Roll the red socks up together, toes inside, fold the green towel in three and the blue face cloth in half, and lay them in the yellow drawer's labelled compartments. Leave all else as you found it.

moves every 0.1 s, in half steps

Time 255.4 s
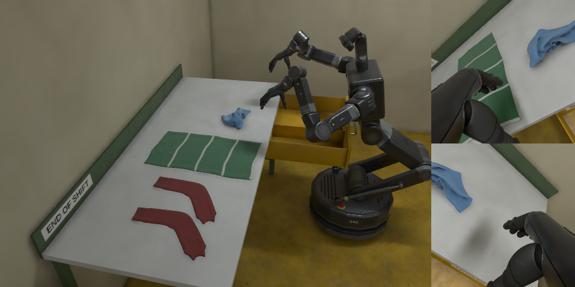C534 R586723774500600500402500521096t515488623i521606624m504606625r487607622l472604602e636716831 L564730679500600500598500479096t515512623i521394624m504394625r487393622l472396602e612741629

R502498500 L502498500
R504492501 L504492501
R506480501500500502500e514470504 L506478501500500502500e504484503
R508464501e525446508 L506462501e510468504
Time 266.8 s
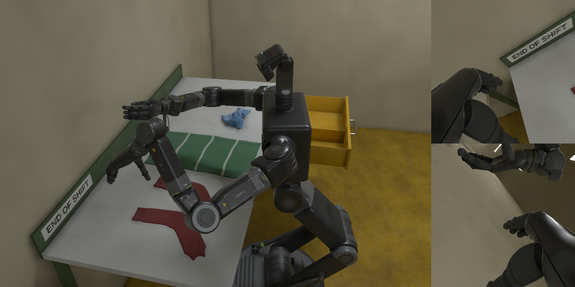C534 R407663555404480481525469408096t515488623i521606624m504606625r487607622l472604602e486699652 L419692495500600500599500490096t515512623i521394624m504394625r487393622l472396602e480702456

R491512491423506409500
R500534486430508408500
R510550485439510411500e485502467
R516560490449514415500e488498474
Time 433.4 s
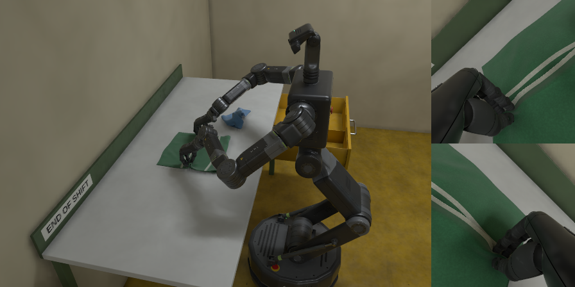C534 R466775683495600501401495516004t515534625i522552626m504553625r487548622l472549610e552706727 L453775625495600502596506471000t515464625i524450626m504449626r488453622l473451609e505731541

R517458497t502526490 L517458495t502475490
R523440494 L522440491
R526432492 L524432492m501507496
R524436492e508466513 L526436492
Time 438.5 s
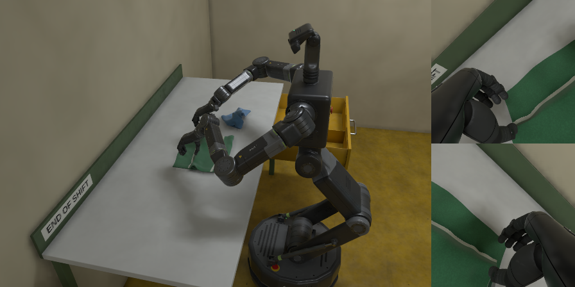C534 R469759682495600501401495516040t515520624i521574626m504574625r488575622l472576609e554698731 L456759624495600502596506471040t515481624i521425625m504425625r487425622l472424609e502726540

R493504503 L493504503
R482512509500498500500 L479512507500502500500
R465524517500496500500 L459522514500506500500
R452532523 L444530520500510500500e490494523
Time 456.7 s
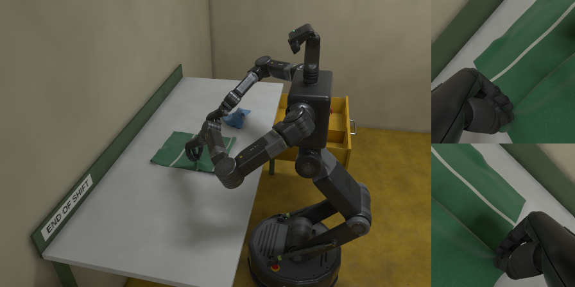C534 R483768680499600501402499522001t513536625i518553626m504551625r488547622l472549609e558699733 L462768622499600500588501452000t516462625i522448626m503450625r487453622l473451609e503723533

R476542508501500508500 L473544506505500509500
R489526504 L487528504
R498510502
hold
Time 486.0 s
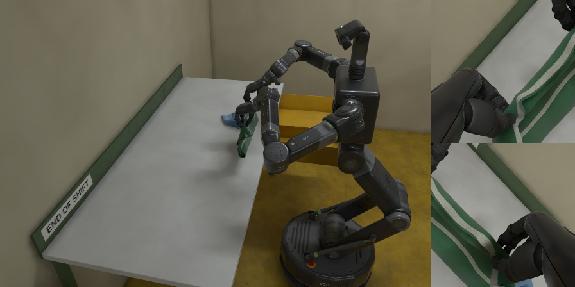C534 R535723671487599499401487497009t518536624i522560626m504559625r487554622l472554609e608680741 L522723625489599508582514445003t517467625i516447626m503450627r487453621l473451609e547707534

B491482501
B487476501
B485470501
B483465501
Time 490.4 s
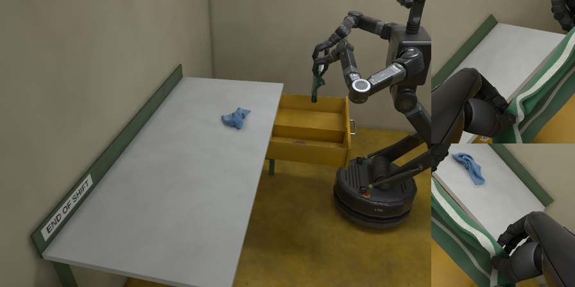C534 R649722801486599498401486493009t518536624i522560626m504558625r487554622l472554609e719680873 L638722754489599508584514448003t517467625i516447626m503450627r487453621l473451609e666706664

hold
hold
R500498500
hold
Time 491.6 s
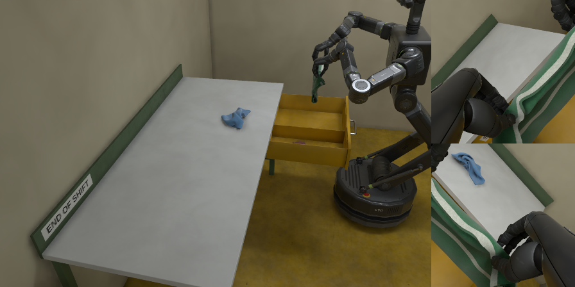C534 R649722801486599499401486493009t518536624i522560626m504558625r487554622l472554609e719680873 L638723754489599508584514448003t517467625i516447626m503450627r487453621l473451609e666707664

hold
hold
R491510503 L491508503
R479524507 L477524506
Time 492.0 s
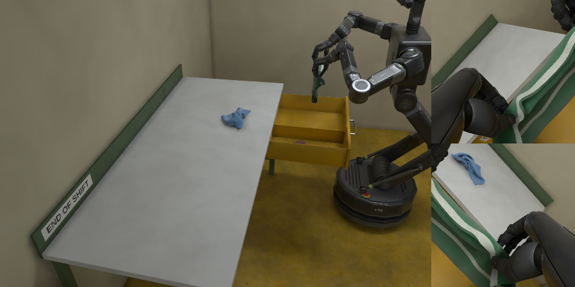C534 R648723801486599499401486493009t518536624i522560626m504558625r487554622l472554609e718681873 L637723755488599508584514448003t517467625i516447626m503450627r487453621l473451609e666707664

R460546512 L458546512
R445562516 L443562515
R432574520 L432572520
R428578521e475536480 L428576521500502502500
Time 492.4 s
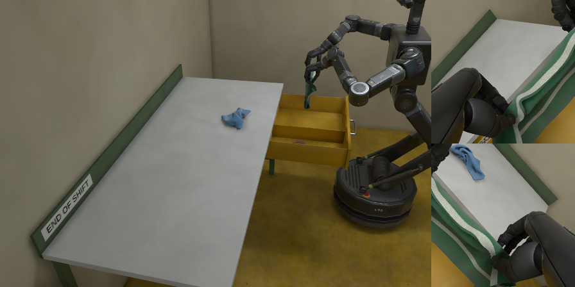C534 R637735804487599499401487493009t518536624i522560626m504558625r487554622l472554609e715687870 L626735758489599507584513448003t517467625i516447626m503450627r487453621l473451609e667712667

R428578521500502502500e472534475 L426578521
R430580519 L426580521
R430580519 L426580519
R430582519 L428582519
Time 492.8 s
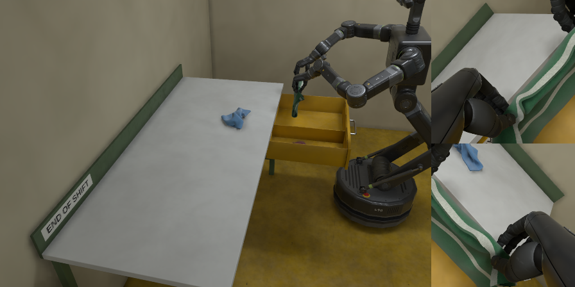C534 R622752808487599498401487494009t518536624i522560626m504558625r487554622l472554609e709695865 L610752762489599507584513447003t517467625i516447626m503450627r487453621l473451609e666718673

R434586518 L434586518
R441590515e468544457 L441590517e499522546
R453592513502502502500e473546455 L451592513501500504500
R468594509501502504500e482554459 L468594509503500505500
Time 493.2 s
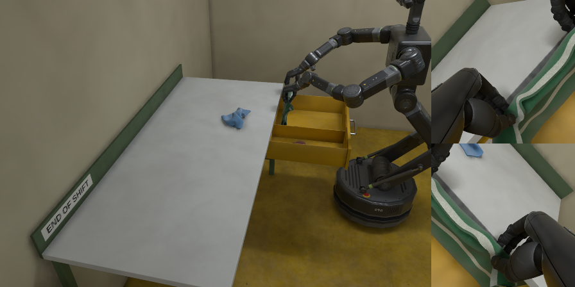C534 R609770811487599499401487494009t518536624i522560626m504558625r487554622l472554609e703704856 L597770766488599507584514447003t517467625i516447626m503450627r487453621l473451609e666723683

R496596501501500508500e502562474 L498596502505500507500
R523594496500500512500e520570489 L521594493505500509500
R547588487500500514500 L545588487506500511500
R559580485500500514500 L557580483508500511500
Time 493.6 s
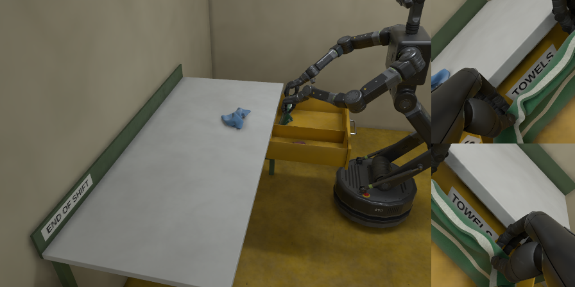C534 R612790811480598499402480494008t518536624i522560626m504559625r487554622l472554609e707718853 L600790765483598510583520447003t517467625i516447626m503450627r487453621l473451609e672733683

R565570484500500512500i498486495 L566572482506500511500
R568566482498500512500 L568568480506500511500
R566564482498500512500 L566562480507500509500
R561560483500500510500 L562558481505500509500
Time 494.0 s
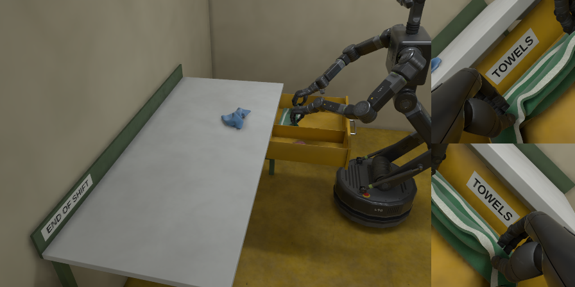C534 R625804807472596498404472495008t518536624i521560626m504559625r487554622l472554609e719733854 L613804762476596515581528448002t517466625i516447626m503450627r487453621l473451609e685745677

R555552486501500508500e548548491 L555552484505500509500
R546544489501500508500e540538492 L546546489505500507500
R532532493499500508500 L532532493503500505500
R521522493 L519522495
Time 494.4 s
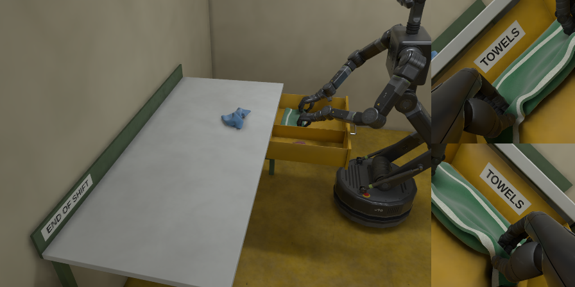C534 R634814805466594498406466495008t518536623i521560626m504559625r487554622l472554609e728742852 L622814759472594518579533449002t517466625i516447626m503450627r487453621l473451609e696753675

L509508495
L505504497
R500500500
hold
hold
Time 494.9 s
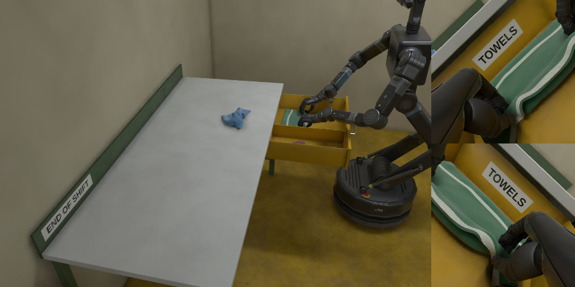C534 R635815804466594498406466495008t518536623i520560626m504559625r487554622l472554609e729743852 L623815759471594518579534449002t517466625i516447626m503450627r487453621l473451609e698754675

hold
Rt500517494i500488495m500495498r500500499l500502500 Lt500478492i503515495m501506496r500498501l499498500
Rt498505498i500497498m500502499r500507500l499508501 Lt499491496i504503498m501495498r500491501l498491501
Rt498491501i500507499m500510500r500515500l500514500 Lt498506499i504488500m501483499r499481501l499480501
Rt497486501i500510499m500512500r501512499l500516500 Lt497512499i502483500m501477501r500479501l500479500
Rt497485501i500510500m500511500r501510499 Lt496513500i502481499m501483499r501487500l501488499
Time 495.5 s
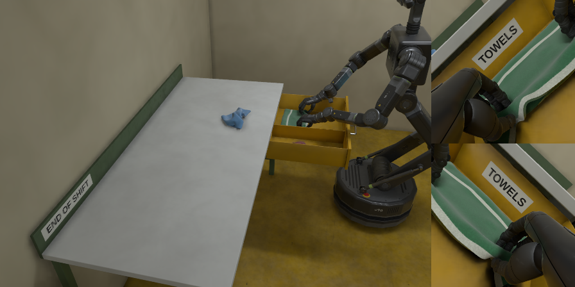C534 R635815804466594498406466495022t516530624i521566625m504567625r487566622l472567610e729743852 L623815759472594518579534449018t517470624i520438626m504436626r487437623l471434610e698754675

Rt498489500m500505500r500506500l501507500 Lt497512500i501488499m500492499r501491499l501493499
Rt500496500i500502500m500501500 Lt498508500i500496499m500499499l501496499
Rt500501500 Li500501500
Ri500499500 Li500502500m500501500
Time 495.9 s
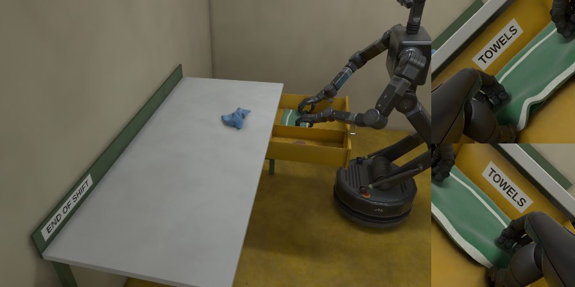C534 R635815804466594498406466495036t515521624i521572625m504572625r487572622l473574610e729743852 L623815759472594518579534449038t514481624i521427625m504428625r488428622l473426609e698754675

Lt500502500
hold
L500500500502500502500t501500500
Lt501500501
L500500498t501499501
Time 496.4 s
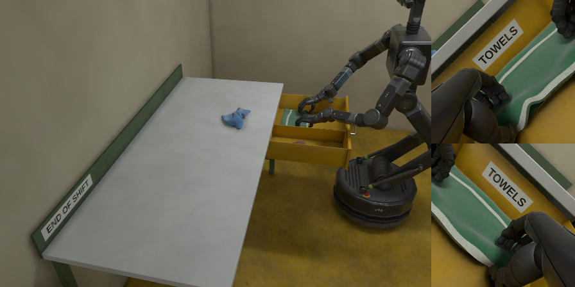C534 R635815804466594498406466495034t515522624i521571626m504572625r487572622l473574610e729743852 L623815759471594519579535449037t514480624i521428625m504428625r487428622l473426609e698754675

L500500498t501499501
R500500500502500500500 Lt501499500
R500498498 Lt501499500
R502494498 L502496498498498498500
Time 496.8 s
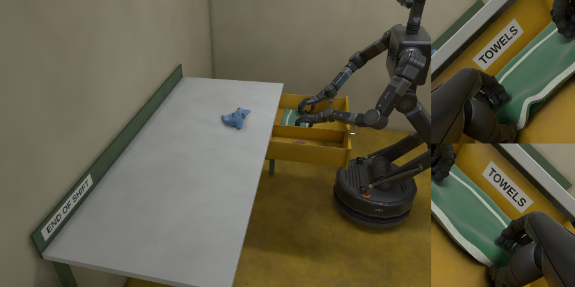C534 R635815804466594498406466495034t515522624i521571626m504572625r487572622l473574610e729743852 L623815759471594518579534449035t515478624i521428625m504428625r487428622l473426609e698754675

R507482497501500496500t500496500i500504500m500504500r500504500l500504500 L507484497497498495500t501504500i500497500m500496500r500496500l500496500
R513470496500500490500 L512470498495500493500t500505500
R515452494500500488500 L517454497493500491500
R517438495500500486500 L517438497494500489500t500501500e464464470
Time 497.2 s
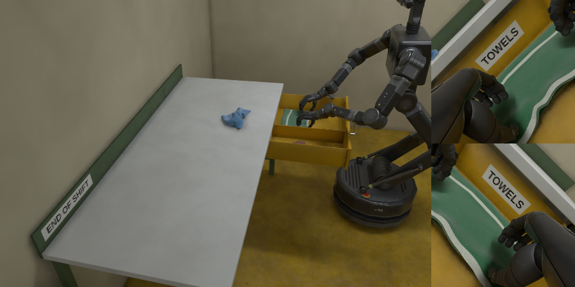C534 R638808803472596499404472495042t515519624i521575626m504575625r487575622l473577610e728739855 L626809758476596514581528449042t515482624i521425625m504425625r487424622l473422609e696751672

R513422496500500486500e478444537 L514420498494500489500
R509408497502498488500e476436537 L509406497494500489500t500499500
R504396499502498488500 L504398499494502489500
R502390500500500488500 L502390500493502491500
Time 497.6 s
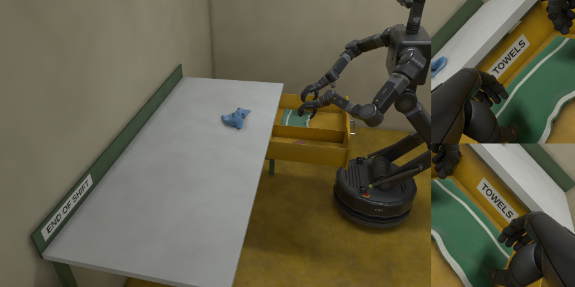C534 R640789803481598499402481494042t515519624i521575626m504576625r487576622l473577610e723727863 L628790757484598511583520447042t515482624i521425625m504424625r487424622l473422609e687743666

R500390500500500490500 L502390502495500491500
R500388500502500490500e478436521 L500388502495500491500
R500390498502500490500e477434517 L500390500495500491500
R500394498500500490500e480438513 L502394500495500493500
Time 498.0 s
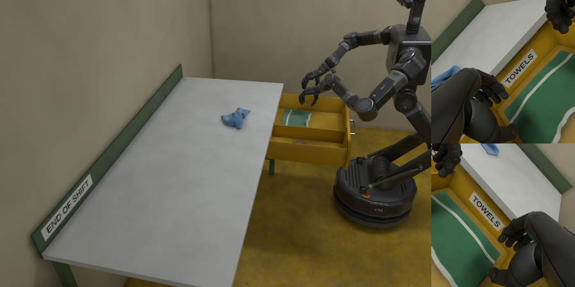C534 R640767803487599500401487494042t515519624i521575626m504576625r487576622l473577610e719714867 L628767757489599507584513447042t515482624i521425625m504424625r487424622l473422609e679734666

R502412498499500492500e485452508 L502412500495500493500
R502436500501500494500 L502436500
R500462500 L502462500498500498500
L502484500498500498500
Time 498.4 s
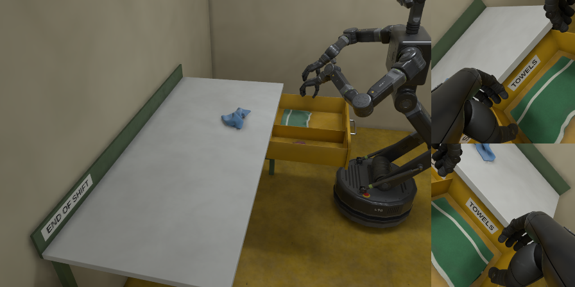C534 R640756803491600500401491494042t515519624i521575626m504576625r487576622l473577610e717706868 L628756757492600505584510447042t515482624i521425625m504424625r487424622l473422609e674728667

hold
L500498498
hold
R502498500t500503500i500497500m500497500r500497500l500499500 L502498500
R503496507500496500500t501505500m500499500l500497500 L500498514500504500500
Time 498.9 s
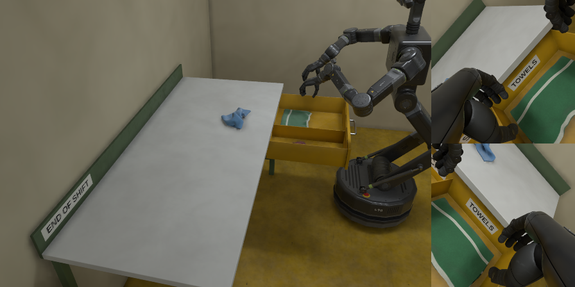C534 R640756803491600500401491494040t515520624i521574626m504574625r487574622l473577610e717706868 L628756758493600505584509446042t515482624i521425625m504424625r487424622l473422609e674728668

R501496516500490500500t501512498i500494499m500497499 L495498530500510500500
R501496533500482500500t500501500i500499500m500498500 L492494553498518500500
R501498547500476498500 L486494575498526500500
R501496555500472498500 L486492589498530498500
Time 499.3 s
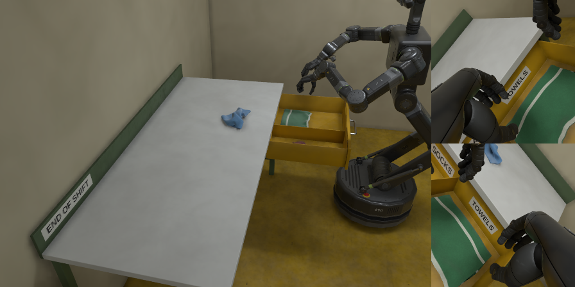C534 R640755810492600499402492480034t515523624i521572625m504572625r487573622l473575610e721704872 L625755770494600504575507435042t515482624i521425625m504424625r487424622l473422609e670727676

R501496555500470498500 L483494593498532498500
R501496557500470500500 L483492595498532500500
R501494555500470500500t500499500 L483492593498532500500
R502494553500472500500 L486492589500530498500e483470582
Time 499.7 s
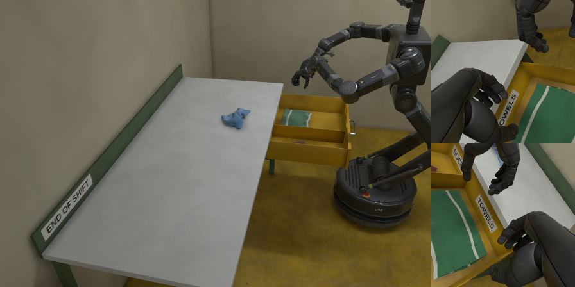C534 R640755822493600497409493459035t515522624i521572626m504572625r487573622l473575610e729700877 L622754790497600503558504419042t515482624i521425625m504424625r487424622l473422609e665723694

R501494547500474500500 L487494581500528498500
R500496536500480498500e507488505 L488494561500522500500
R501496522500486498500 L494496540500514500500
R500496510500492500500 L495496517
